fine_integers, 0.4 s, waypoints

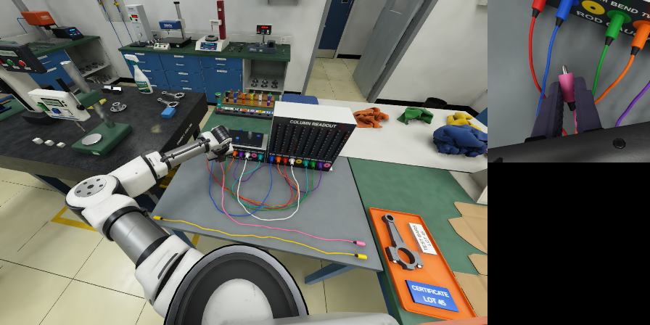R 796 71 103, 40 15 -91, 32 -95 -1, 13. Base. Camera 249 -6 673, 67 -5 -74, -8 -100 0
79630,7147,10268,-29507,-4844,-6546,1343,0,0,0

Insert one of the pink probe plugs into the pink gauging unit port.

79597,-8512,8666,-30756,1296,-6851,0,19,-7,-2
